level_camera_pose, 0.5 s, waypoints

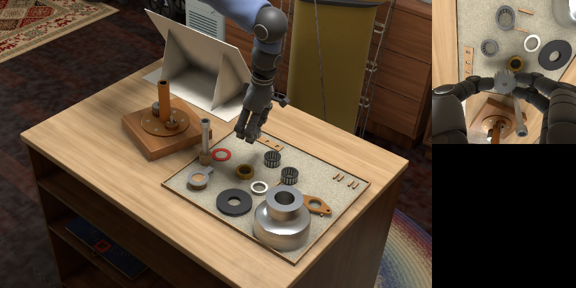R 111 1037 1362, -8 99 5, -50 0 -87, 33, tips 0 -28 158, 15 28 160, -15 26 159. Base. Camera 1175, 0 62 78, 100 0 0
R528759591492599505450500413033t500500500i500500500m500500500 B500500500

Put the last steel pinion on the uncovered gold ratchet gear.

R494749610491599506447501415018t500509497i500492497m500494498
